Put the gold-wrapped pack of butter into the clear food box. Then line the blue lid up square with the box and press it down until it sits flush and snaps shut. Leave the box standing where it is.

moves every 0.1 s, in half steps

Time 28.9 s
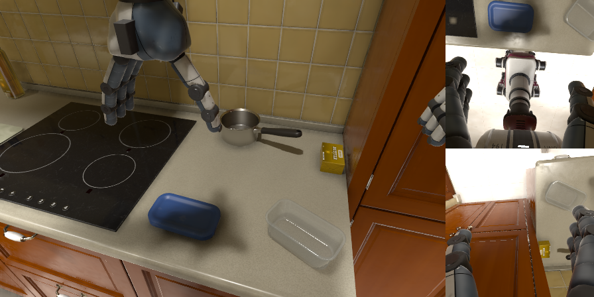C537 R583547315500600500404500529126t500425645i523574647m500574647r477574647e565493238 L478549333500600500596500471126t500576645i523426647m500426647r477426647e401502317

hold
R496502505502496499500 L488500508502500499500
R490504514501488497500e503504508 L472502522504500499500
R481504525500478493500e511512516 L446504542508500497500
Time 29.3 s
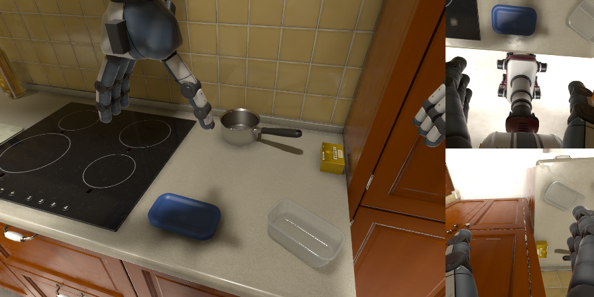C537 R581547317502600500403501523126t500425645i523574647m500574647r477574647e565493238 L474550336500600502596500471126t500576645i523426647m500426647r477426647e398502317

R476506536500470490500e518520522 L425506557512500496500
R472508541502466489500e518522526 L412506566512500496500
R472510541502464489500e512520528 L409506568512500496500
R472510541501464487500e497510531 L411506569515500497500
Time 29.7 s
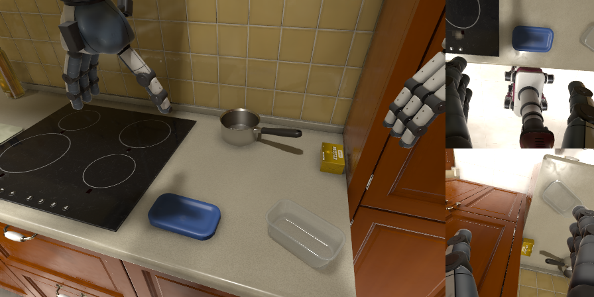C537 R576549326510600502400510498126t500425645i523574647m500574647r477574647e568498244 L456551350504599511596499471126t500576645i523426647m500426647r477426647e382506318

R471510542501464487500 L411506569515500497500
R469508543499464488500 L410506567515500497500
R471508542498464487500 L410508567513500498500
R474508543498464487500 L415508566513498498500
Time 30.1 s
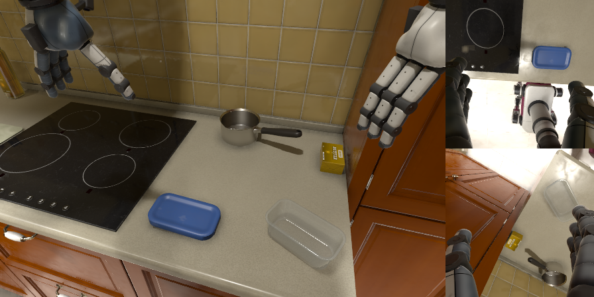C537 R570551335519598505406519471126t500425645i523574647m500574647r477574647e564498252 L437553365507597521596500471126t500576645i523426647m500426647r477426647e366512317

R472510544496464488500 L421506562512498496500
R471510542495464486500 L435504550511500498500
R471510542495464486500 L453504535509500499500
R472510541495464486500 L476502519
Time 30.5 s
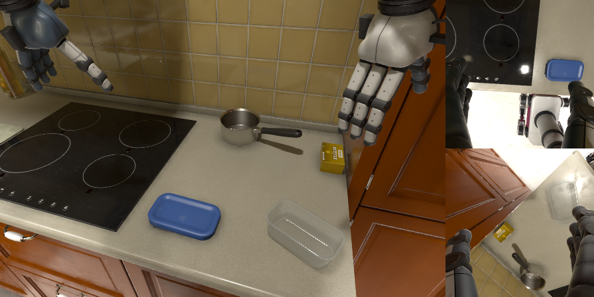C537 R564553344526596507420526446126t500425645i523574647m500574647r477574647e559499260 L424553375509596528596500471126t500576645i523426647m500426647r477426647e357518315

R472510541494464487500 L492500506
R474510540494466487500
R475508537494470487500 L500500500
R480506531495476489500
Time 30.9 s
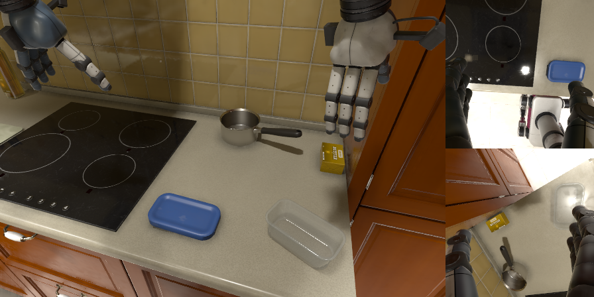C537 R559555352533594509437529428126t500425645i523574647m500574647r477574647e553501268 L424553375509596528596500471126t500576645i523426647m500426647r477426647e356518314

R486504522497484492500
R494504512499490496500
hold
hold
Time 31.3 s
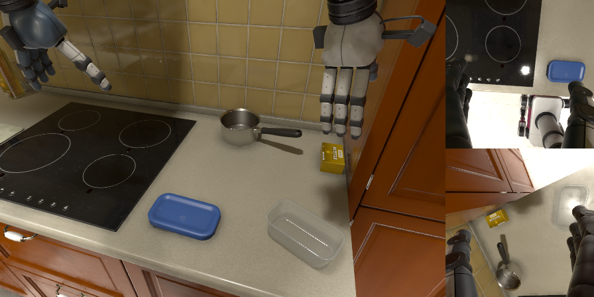C537 R557555355535593510443530424126t500425645i523574647m500574647r477574647e551501270 L424553375508596528596500471126t500576645i523426647m500426647r477426647e356518315

hold
R500504500 L501506502
R501514502497500499500e505514507 L501516502e501512504
R502530503e511528509 L501528504e500524507
R502544506e516538509 L502540506498500501500e498536511
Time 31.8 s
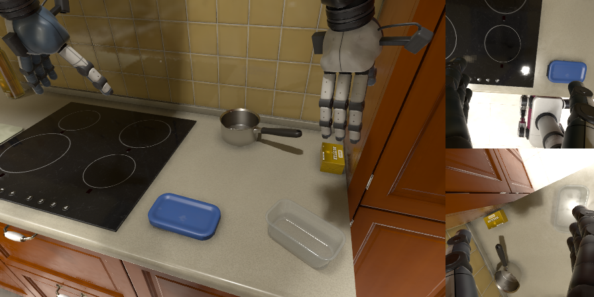C537 R557559355536593509443529423126t500425645i523574647m500574647r477574647e552504272 L424557376508596528596500471126t500576645i523426647m500426647r477426647e356521315

R501550504e518540509 L502550506e496542512
R501558502498500501500e522544511 L501558502497500499500e493548515
R501552502e520542511 L501552502e493548515
R501548504e520542511 L499548503e494550516
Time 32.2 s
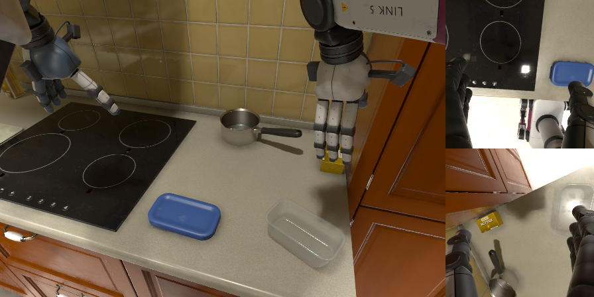C537 R558571356535593509443529423126t500425645i523574647m500574647r477574647e556513274 L425569377508596527596500471126t500576645i523426647m500426647r477426647e355531318

R499546503e520542511 L499546503498500501500e494552519
R501550502498500501500e522542511 L501548502e493554522
R501546502e522540511 L501544502e495550521
R500542500e520538511 L500542500e494548519
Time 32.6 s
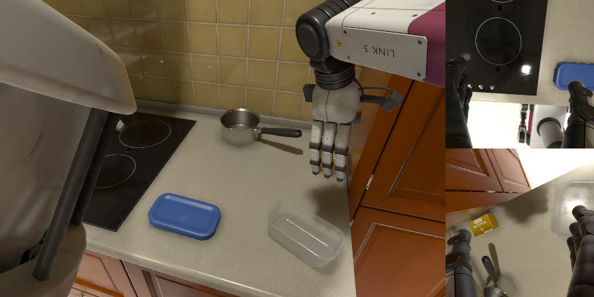C537 R558581356535593508443528423126t500425645i523574647m500574647r477574647e561522276 L425579377508596526596500471126t500576645i523426647m500426647r477426647e353542323

R500542500e520540511 L500544500e494550519
R500544500e526546513 L500544500e493554522
R500544500e532552514 L501542502e494554523
R499542498e544566521 L500540500e494556523
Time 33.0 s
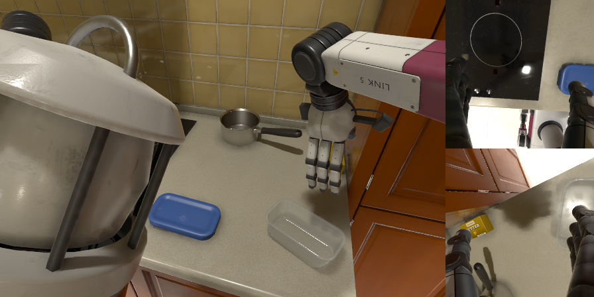C537 R558591356535593508443528423126t500425645i523574647m500574647r477574647e567532278 L425588377508596526596500471126t500576645i523426647m500426647r477426647e352553327

R499540498e554582528 L501540497e494562526
R500540500e558590531 L499542498e494572533
R501538497e553588531 L499538498e495574535
R499530496e544578528 L498532497500500500500e498568533
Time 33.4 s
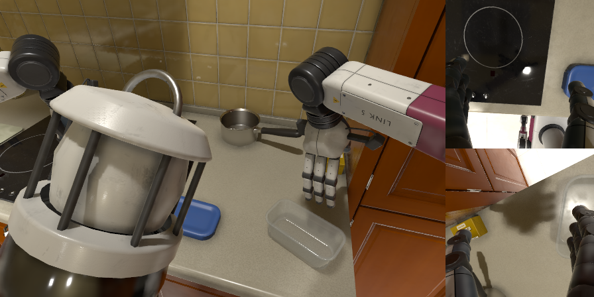C537 R558599356535593508443528423126t500425645i523574647m500574647r477574647e579550283 L425597377508596526596500471126t500576645i523426647m500426647r477426647e350568333

R499526496502502499500e534570525 L498526494e499560530
R499520496e528564522 L498522494502500499500e501556526
R499510496502500499500e519546516 L499512496e502540520
R498498494e509520506 L499500496503500501500e501518509
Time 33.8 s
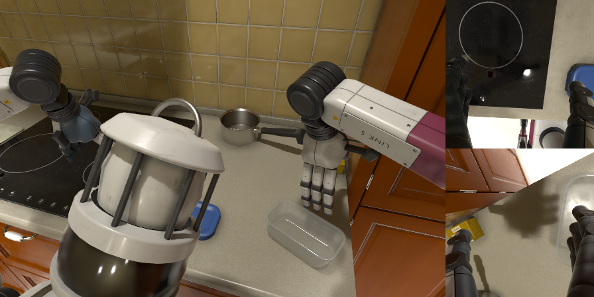C537 R558603355535593510443530423126t500425645i523574647m500574647r477574647e586563288 L424601376509596528596500471126t500576645i523426647m500426647r477426647e350580339

hold
hold
hold
hold
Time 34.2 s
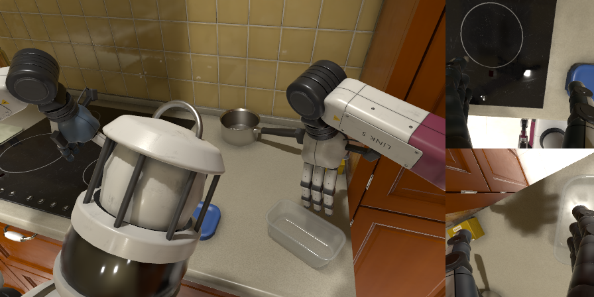C537 R557603355535593510443530424126t500425645i523574647m500574647r477574647e586563288 L424601375508595529596500471126t500576645i523426647m500426647r477426647e350580339

hold
Rr500506498
Rr500516492
Rr500517491
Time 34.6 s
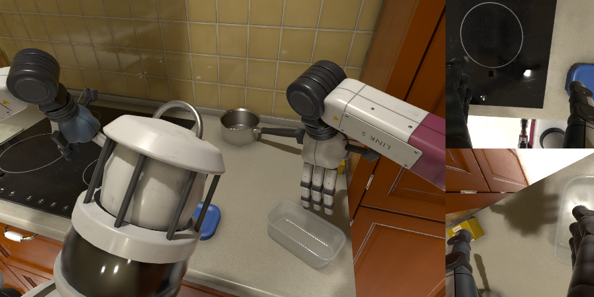C537 R557603355535593510443530423126t500425645i523574647m500574647r477579645e586563288 L424601375508595529596500471126t500576645i523426647m500426647r477426647e350580339

Rr500523485
Rr500517488
hold
hold
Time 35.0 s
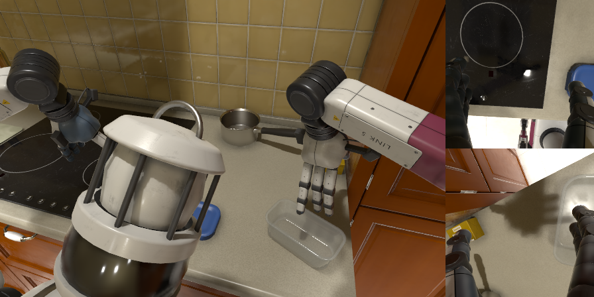C537 R557603355535593510443530423126t500424645i523574647m500574647r477601631e586563288 L424601375508595529596500471126t500576645i523426647m500426647r477426647e350580339

hold
R505506518499496498500t500505500i500495500m500495500
R514510541495490496500
R522518567494482495500
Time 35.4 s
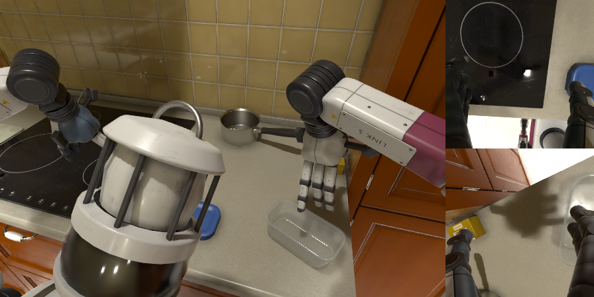C537 R559603359536593510446529421124t500428645i523570647m500570647r477602630e584564290 L424601375508595529596500471126t500576645i523426647m500426647r477426647e350580339

R526522584493478493500t500502500i500501500m500501500
R530524593492476491500t500505502i500496501m500496501r500499500
R530526596492474491500t500502500i500498500m500498500r500500499
R530528596493476493500t500504501i500496501m500496501r500500499
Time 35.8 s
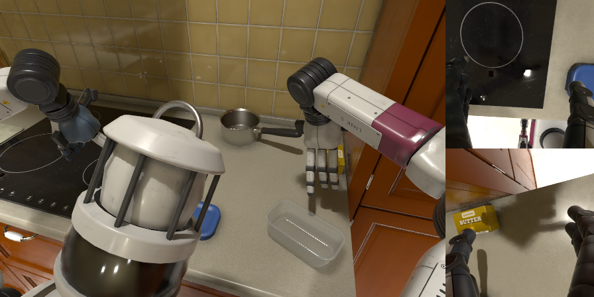C537 R565608378539592509462525411118t500431646i523567647m500567647r477601630e578568302 L424601375508595529596500471126t500576645i523426647m500426647r477426647e350580339

R530528593494480495500t500510502i500493502m500493502r500496503
R530528586495486493500t500501500i500499500m500499500r500501500
R529530580497490495500t500504501i500497500m500497500r500500501
R527530574t500497499i500503499m500503499r500502498
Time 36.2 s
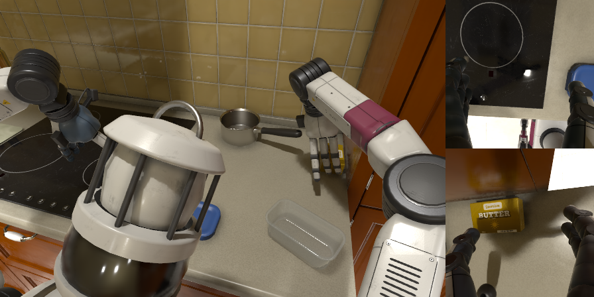C537 R571614396540591508472521406110t500435647i523563648m500563648r477602630e567574315 L424601375508595529596500471126t500576645i523426647m500426647r477426647e350580339

R525530568t500496498i500504498m500504498r500501499
R521524551502500499500i500504499m500504499
R514516534
R507508517r500504497
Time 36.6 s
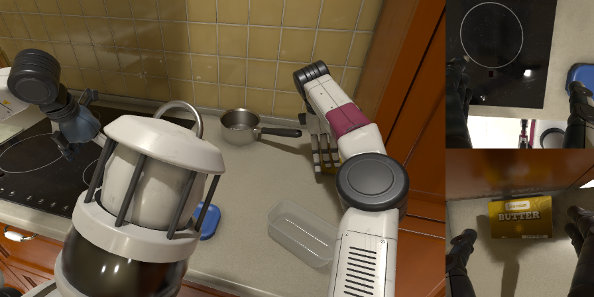C537 R576620407540591508473520406117t500432645i523567647m500567647r477600631e557581324 L424601375508595529596500471126t500576645i523426647m500426647r477426647e350580339

hold
Rr500502498
hold
Rt500501500
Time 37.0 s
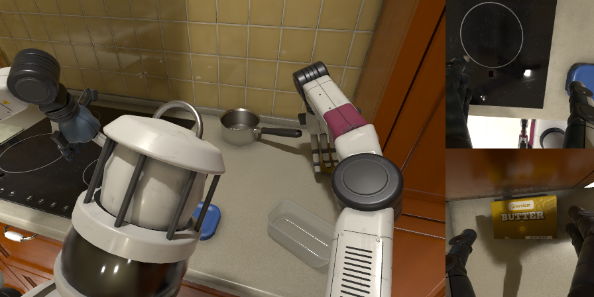C537 R576620408541591509473521406118t500432645i523567647m500567647r477603629e557581324 L424601375508595529596500471126t500576645i523426647m500426647r477426647e350580339

R498508501496498505500t500505501i500497501m500497501r500498501
R498516501494498509500t500502500i500497500m500497500r500499500
R498526501493498507500t500503501i500498500m500498500
R500530500496500505500t500506502i500495501m500495501r500498502
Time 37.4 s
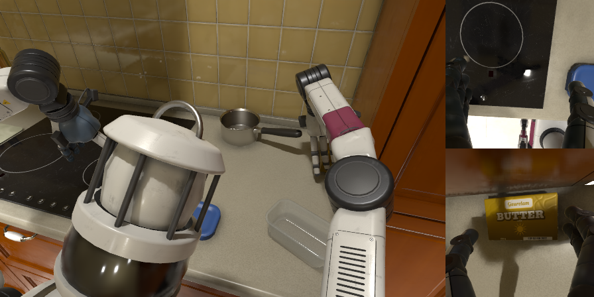C537 R575624408536593506473516405112t500435645i523565647m500565647r477601630e555584326 L424601375508595529596500471126t500576645i523426647m500426647r477426647e350580339

R500530500t500500501i500501500m500501500r500501499
R502526499t500505501i500496501m500496501r500500501
R502516499t500498499i500501499m500501499r500502499
Rt500503500i500497500m500497500r500498502
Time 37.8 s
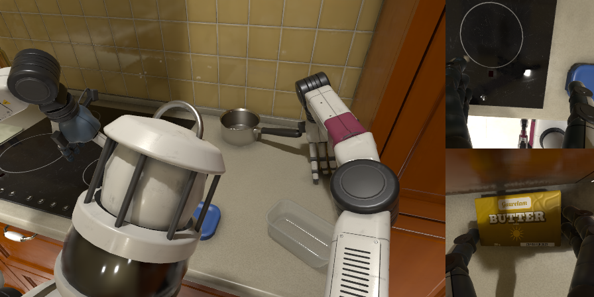C537 R576628408536593506473516405108t500437646i523562647m500562647r477603629e558586326 L424601375508595529596500471126t500576645i523426647m500426647r477426647e350580339

Rt500497499i500503499m500503499r500500499
Rt500502499i500498499m500498499r500500499
Rt500510499i500490499m500490499r500502498
hold
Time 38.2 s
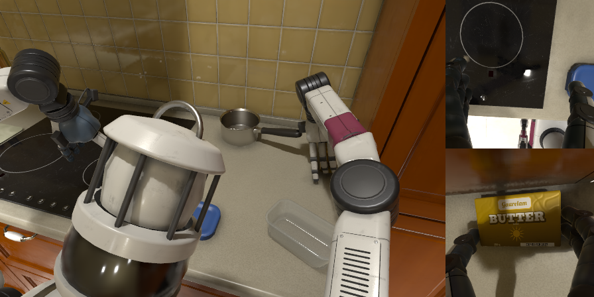C537 R576628408536593506473516405099t500441645i523557647m500558647r477602629e558586326 L424601375508595529596500471126t500576645i523426647m500426647r477426647e350580339

Rt500504500i500501500m500501500
Rt500500501i500501501m500499501r500499501
Rt500506502i500496502m500494502r500496504
Rt500511502i500490502m500490502r500494505
Rr500494505
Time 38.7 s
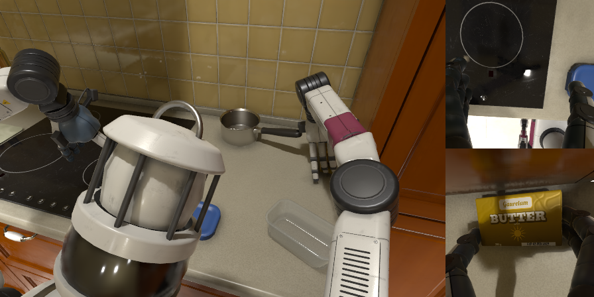C537 R576628408536593506473516405098t500442646i523557647m500558647r477600631e558586326 L424601375508595529596500471126t500576645i523426647m500426647r477426647e350580339

Rt500513500i500490500m500489500r500494505
Rr500494505
Rr500493505
R499498498m500489501r500493505
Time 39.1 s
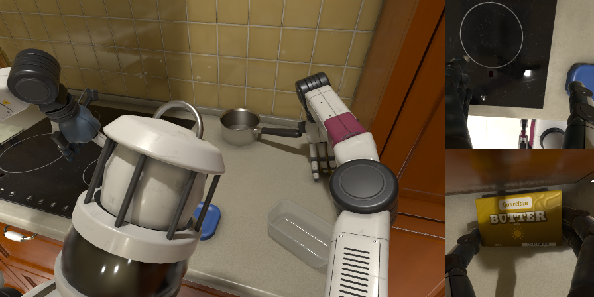C537 R576628408536593505473516405097t500443645i523556647m500557647r477593637e557586326 L424601375508595529596500471126t500576645i523426647m500426647r477426647e350580339

R497486492500498500500r500493504
R494474480498496501500r500493504
R485472457497490499500
R476476437494484499500r500495503
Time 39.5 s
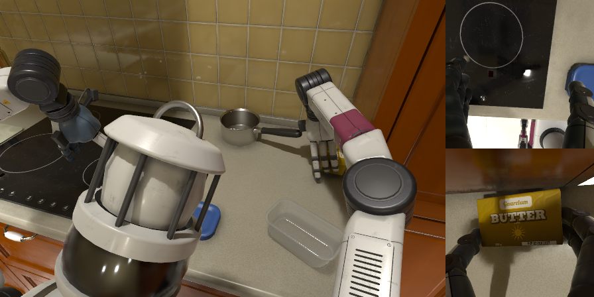C537 R574625403536593506476515404097t500443645i523556647m500558647r477585642e563581321 L424601375508595529596500471126t500576645i523426647m500426647r477426647e350580339

R467484431496476501500
R461492437497470502500r500496502
R458498446498468504500
R459502455499466503500
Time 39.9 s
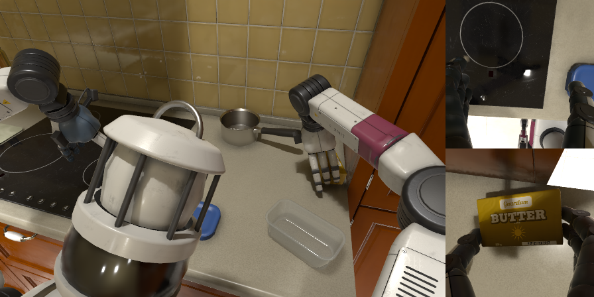C537 R566623390533594511496513401097t500443645i523556647m500558647r477580644e576576310 L424601375508595529596500471126t500576645i523426647m500426647r477426647e350580339

R459502458499466503500
R459502458501468502500m500488501r500499500
R462500463501470502500
R466502465501472502500
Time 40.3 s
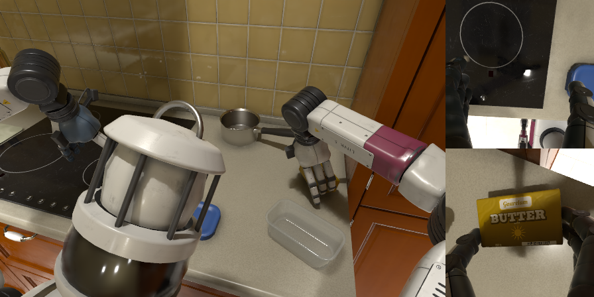C537 R557623381529593520520515403097t500443645i523556647m500558647r477579645e583575302 L424601375508595529596500471126t500576645i523426647m500426647r477426647e350580339

R472508473501478502500r500499500
R482512481500484500500
R490518490500492500500
R496522498500496500500t500509501i500493501m500491501
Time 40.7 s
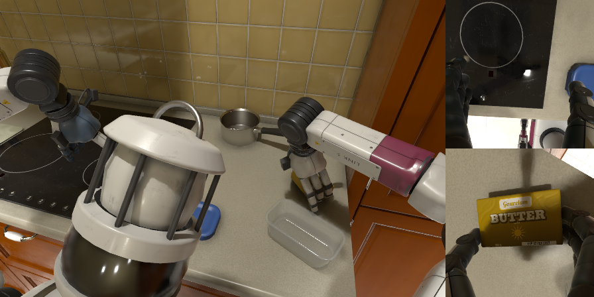C537 R553626377526593525532516407097t500443645i523556647m500558647r477578645e586576299 L424601375508595529596500471126t500576645i523426647m500426647r477426647e350580339

R500516500t500503500i500498500m500497500
Rt500499500i500501500m500501500
Rt500498500i500502500m500502500
Rt500497500i500503500m500503500
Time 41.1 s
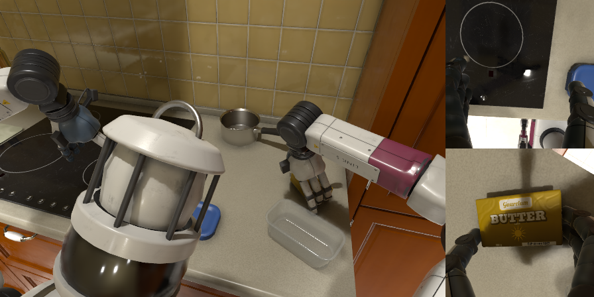C537 R553628377526593524533515407100t500442645i523557647m500559646r477578645e586576300 L424601375508595529596500471126t500576645i523426647m500426647r477426647e350580339

Rt500497500i500503500m500503500
hold
Rt500499500m500502500
hold
Rt500501500
Rt500500501i500501500
R503502501496500505500
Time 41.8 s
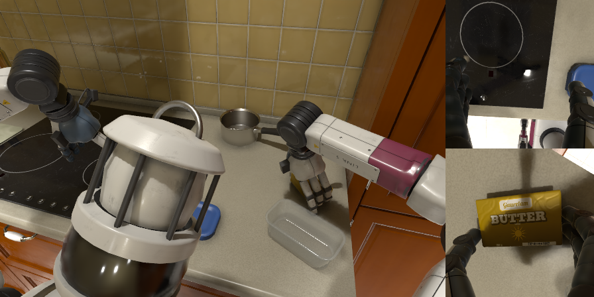C537 R553628377526594523533514407106t500439645i523560647m500562647r477578645e586576300 L424601375508595529596500471126t500576645i523426647m500426647r477426647e350580339

R503498501491500511500
R505494504484500519500t500499500i500503500m500502500r500505498
R505490504477498523500t500498499r500514492
R505490504477496526500t500497499r500517491
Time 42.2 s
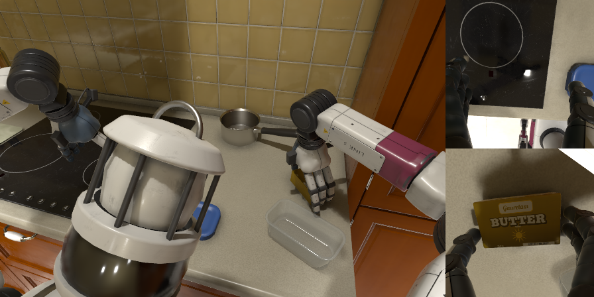C537 R554627377512599510532506406108t500438646i523563647m500564647r477585641e585578302 L424601375508595529596500471126t500576645i523426647m500426647r477426647e350580339

R503492505480498524500t500496499r500516490
R505494504484498516500r500512491
R502498503490498510500
R501498502496500505500
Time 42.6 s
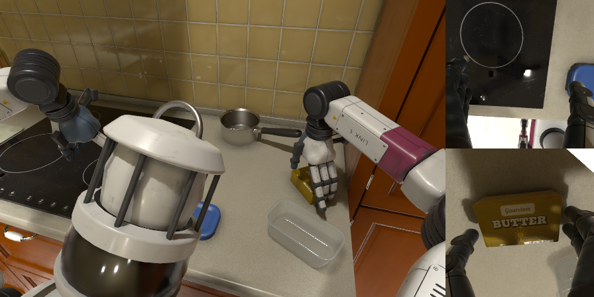C537 R554626378500600500533500406112t500435645i523563647m500564647r477597634e584580305 L424601375508595529596500471126t500576645i523426647m500426647r477426647e350580339

hold
hold
hold
R502504499500498500500
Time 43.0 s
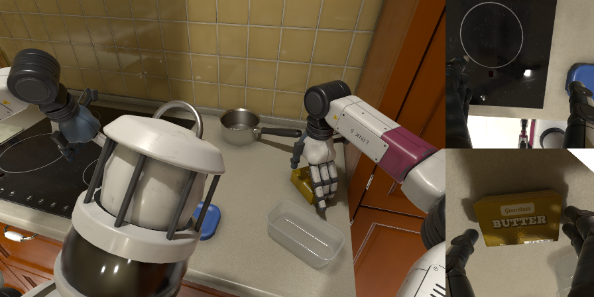C537 R554626378500600500533500406112t500435645i523563647m500564647r477597634e584580305 L424601375508595529596500471126t500576645i523426647m500426647r477426647e350580339

R502506496498496501500t500505500i500497500m500496500r500506495
R502506496498496501500t500513500i500489500m500488500
Rm500488500
R500500500t500506500i500499500m500499500
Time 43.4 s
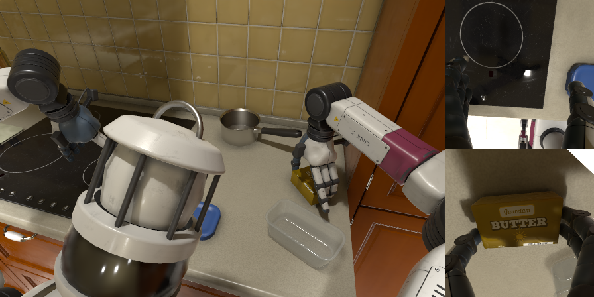C537 R554626377500600500535500406097t500442645i523556647m500556646r477602630e584581305 L424601375508595529596500471126t500576645i523426647m500426647r477426647e350580339

Rt500499501i500501501m500500501r500500499
Rt500504502i500497501m500496501r500497503
Rt500508502i500493501m500492501r500494505
Rt500511501i500491501m500491501r500494505
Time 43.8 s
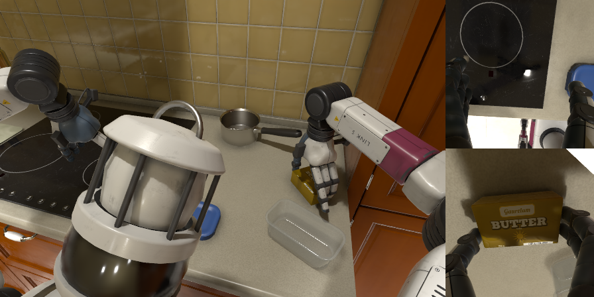C537 R554626377500600500535500406096t500443646i523556647m500556647r477599633e584581305 L424601375508595529596500471126t500576645i523426647m500426647r477426647e350580339

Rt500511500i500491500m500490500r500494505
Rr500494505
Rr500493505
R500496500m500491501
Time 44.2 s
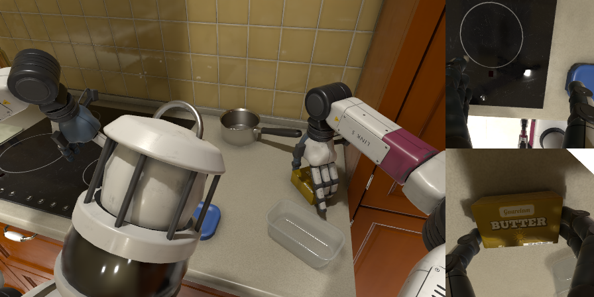C537 R554626377500600500535500406095t500443645i523556647m500556647r477591639e584581305 L424601375508595529596500471126t500576645i523426647m500426647r477426647e350580339

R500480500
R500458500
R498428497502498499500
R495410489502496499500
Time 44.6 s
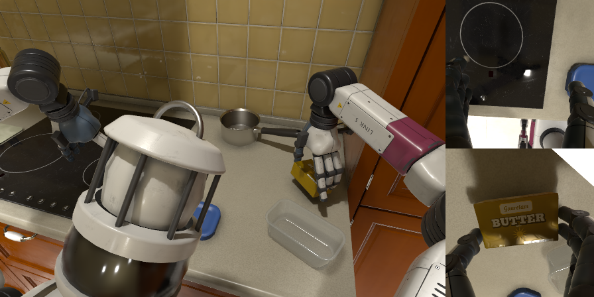C537 R554615377500600500536500407096t500443645i523555647m500556647r477585643e582577305 L424601375508595529596500471126t500576645i523426647m500426647r477426647e350580339

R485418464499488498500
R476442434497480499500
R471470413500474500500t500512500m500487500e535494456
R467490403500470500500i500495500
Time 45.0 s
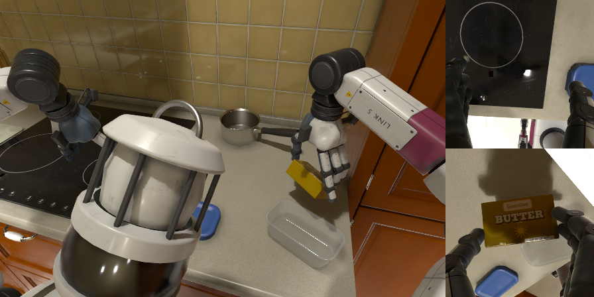C537 R549605362500600501550500413095t500445645i523548647m500558647r477585643e585572298 L424601375508595529596500471126t500576645i523426647m500426647r477426647e350580339

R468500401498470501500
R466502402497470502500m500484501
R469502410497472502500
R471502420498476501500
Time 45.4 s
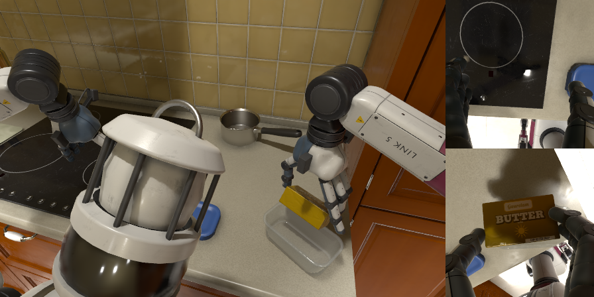C537 R542605343500600500567500426095t500445645i523545647m500558646r477585643e592573287 L424601375508595529596500471126t500576645i523426647m500426647r477426647e350580339

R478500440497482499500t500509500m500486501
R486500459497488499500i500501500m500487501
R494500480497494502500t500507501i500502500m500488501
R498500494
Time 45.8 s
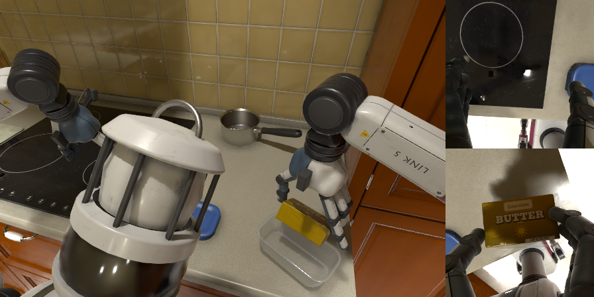C537 R540605335500600500572500431096t500445645i523545647m500558646r477585643e594573283 L424601375508595529596500471126t500576645i523426647m500426647r477426647e350580339

Rt500506501i500502500m500489501
Ri500502500
R501500502m500488501
R506504515t500507500m500487501
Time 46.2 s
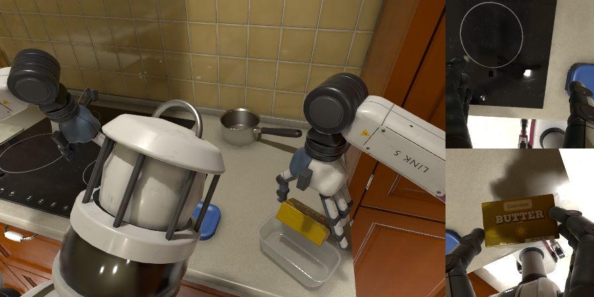C537 R540606336500600499572500431096t500444645i523546647m500558646r477585643e594573284 L424601375508595529596500471126t500576645i523426647m500426647r477426647e350580339

R514508531
R518512541t500508500m500487501
R519512545t500509500i500499500m500486501
R517514546t500510501
